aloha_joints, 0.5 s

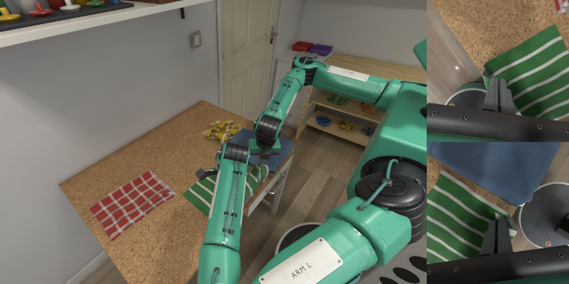R joints 94 0 -97 102 87 -93 152, 445 101 927, 14 -16 -98, -77 -64 0, 2. L joints 66 70 -66 132 73 -100 105, 449 346 930, 14 15 -98, 73 -68 0, 2. Torso joints 595. Base. Camera 175 654 1555, 52 -54 -66, -75 -66 -4
[1.147, 1.221, -1.156, 2.296, 1.271, -1.737, 1.837, 0.02, 1.648, 0.000, -1.699, 1.787, 1.517, -1.615, 2.655, 0.02, 0.595, 0.000, 0.000, 0.000]

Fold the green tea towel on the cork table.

[1.128, 1.130, -1.186, 2.142, 1.190, -1.701, 1.762, 0.00, 1.616, 0.002, -1.744, 1.652, 1.477, -1.568, 2.535, 0.00, 0.599, 0.000, 0.000, 0.000]
